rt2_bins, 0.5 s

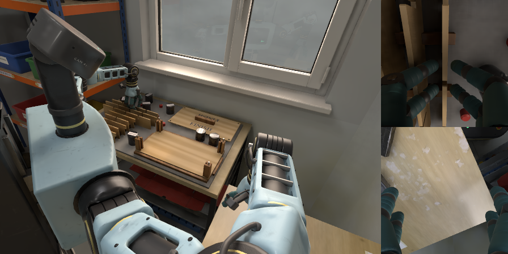R 364 -303 207, 0 0 -100, 0 100 0, 112, tips 19 -66 131, 19 66 131, -19 66 131, -19 -66 131. L 412 617 67, 0 0 -100, 87 50 0, 14, tips 19 15 131, 19 -15 131, -19 -15 131, -19 15 131. Base. Camera 35 -483 700, 49 67 -56, 83 -55 6

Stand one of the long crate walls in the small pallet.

0 128 128 128 128 128 128 0 128 128 128 128 128 128 128 128 128 128 128 128 128 128 129 128 128 128 255 128 123 128 128 134 128 128 134 128 128 123 128 128 128 128
